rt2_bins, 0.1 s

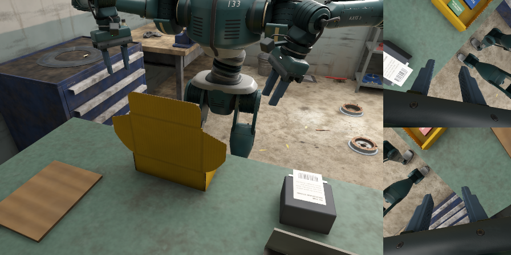R 405 -233 291, 1 7 -100, 86 -50 -3, 47. L 404 248 277, 5 -27 -96, -87 -49 9, 40. Base. Camera 1074 291 592, -78 -31 -55, -37 93 0

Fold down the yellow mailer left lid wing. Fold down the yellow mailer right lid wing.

0 148 137 122 131 126 147 163 148 123 119 111 121 111 161 128 128 128
